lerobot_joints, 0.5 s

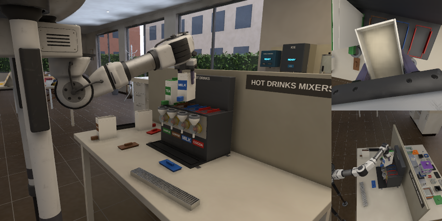R joints 20 109 -86 68 101 -87 25, 870 194 1141, 22 11 -97, 42 -91 0, 56. Torso joints 681. Base. Camera 58 -710 1246, 58 78 -21, 80 -60 0
{"j1.pos": 19.8, "j2.pos": 109.3, "j3.pos": -86.1, "j4.pos": 68.5, "j5.pos": 100.6, "j6.pos": -87.4, "j7.pos": 25.5, "grip.pos": 51, "t1.pos": 681.0, "forward.pos": 0.0, "left.pos": 0.0, "turn_left.pos": 0.0}

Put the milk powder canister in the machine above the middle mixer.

{"j1.pos": 15.0, "j2.pos": 107.6, "j3.pos": -90.6, "j4.pos": 57.6, "j5.pos": 95.4, "j6.pos": -87.9, "j7.pos": 42.0, "grip.pos": 47, "t1.pos": 681.1, "forward.pos": 0.0, "left.pos": 0.0, "turn_left.pos": 0.0}
